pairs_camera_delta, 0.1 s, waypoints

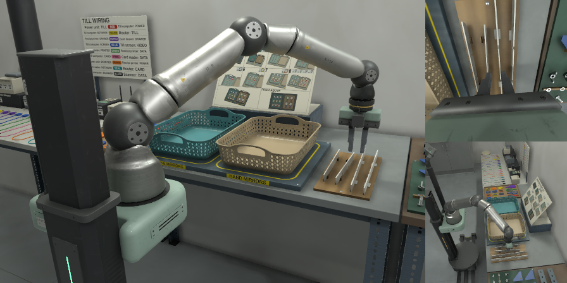R 435 19 1126, 3 94 33, 89 13 -44, 22. Base. Camera 479, -4 -94 -33

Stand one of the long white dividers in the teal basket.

position x=+8 y=+5 z=-3 rotation rx=+0.1 ry=+0.1 rz=-0.3
